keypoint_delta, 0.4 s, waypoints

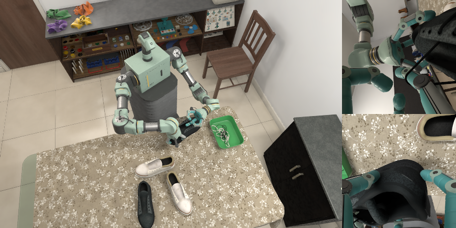R 11 1320 626, 12 98 16, -95 7 29, 87, tips 0 -45 146, 42 25 146, -53 29 146. L 89 1229 673, -76 -3 -65, -15 98 13, 10, tips 0 1 147, 16 -10 109, -17 -9 108. Base. Camera 1564, -1 85 52, 100 1 0

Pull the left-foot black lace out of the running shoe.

R500500500486501505514498496t499523494i475487494m537476492 L500499499501493499500502501t500498499i500500500m500500500 B500500500
